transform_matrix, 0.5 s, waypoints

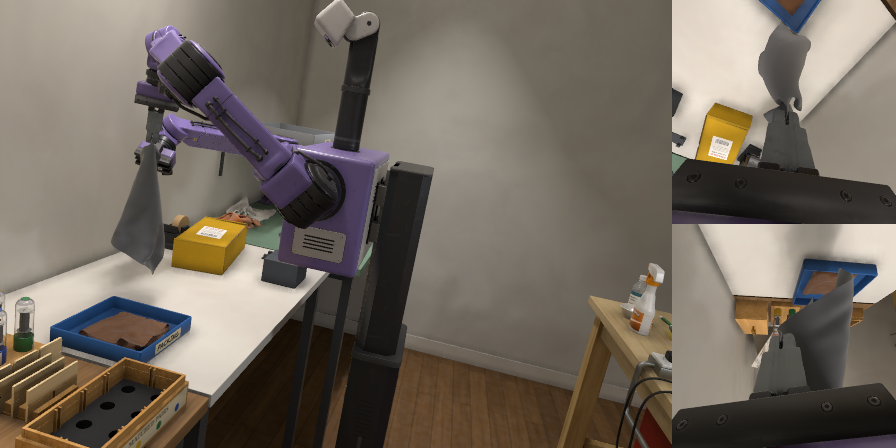R 574 -45 272, -3 76 -64, -97 -17 -15, 2. L 502 42 408, 9 -4 -99, 91 41 7, 2. Base. Camera -146 1205 554, 15 -96 -22, -97 -19 17
right matrix: 0.229 -0.973 -0.033 0.574 -0.622 -0.172 0.764 -0.045 -0.749 -0.155 -0.644 0.272; gripper: 0.002
left matrix: -0.403 0.911 0.093 0.502 0.912 0.408 -0.044 0.042 -0.078 0.067 -0.995 0.408; gripper: 0.002
base: 0.000 0.000 0.000

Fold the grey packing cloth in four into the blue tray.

right matrix: 0.334 -0.940 -0.067 0.574 -0.700 -0.295 0.651 -0.047 -0.631 -0.170 -0.757 0.280; gripper: 0.003
left matrix: -0.729 0.680 0.075 0.487 0.679 0.733 -0.039 0.052 -0.082 0.023 -0.996 0.395; gripper: 0.003
